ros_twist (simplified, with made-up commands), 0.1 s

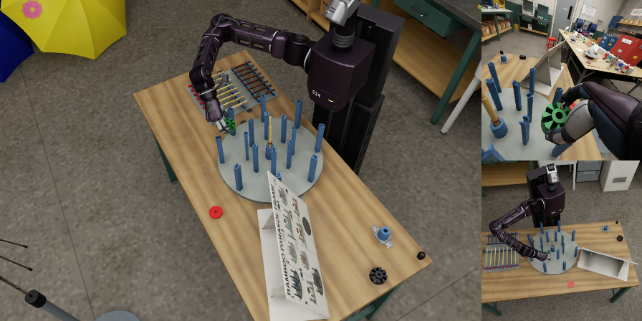R 399 -233 233, -27 31 -91, 76 65 0, 47, tips 13 8 105, 20 68 105, 5 68 105, -8 35 47, -18 35 43. Base. Camera 1048 465 1310, -42 -41 -81, -65 76 -6

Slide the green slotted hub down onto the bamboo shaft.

twist: {linear: {x: -0.089, y: 0.087, z: 0.054}, angular: {x: 0.00, y: 0.03, z: 0.65}}
gripper: {position: 0.033}
thumb: {thumb_x: 0.000, thumb_y: 0.000, thumb_z: 0.000}
index: {index_x: 0.000, index_y: 0.000, index_z: 0.000}
middle: {middle_x: 0.000, middle_y: 0.000, middle_z: 0.000}
ring: {ring_x: 0.000, ring_y: 0.000, ring_z: 0.000}
little: {little_x: 0.000, little_y: 0.000, little_z: 0.000}
cmd_vel: {linear: {x: 0.000, y: 0.000}, angular: {z: 0.00}}
